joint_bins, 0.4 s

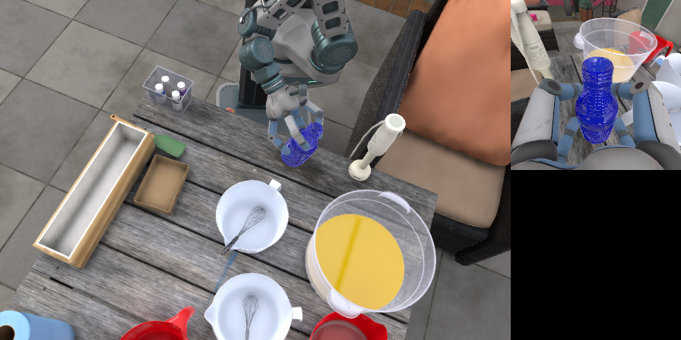R joints -42 123 13 139 -68 40 49, 454 27 949, 64 54 -55, 23 -82 -53, 78, tips 0 -37 156, 40 0 157, 0 59 157, -56 0 157. Torso joints 531. Camera 988 -197 1909, -42 8 -91, 2 100 8

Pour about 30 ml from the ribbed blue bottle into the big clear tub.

116 57 73 82 163 113 214 100 128 128 128 128 128 128 128 128 128 128 127 128 128
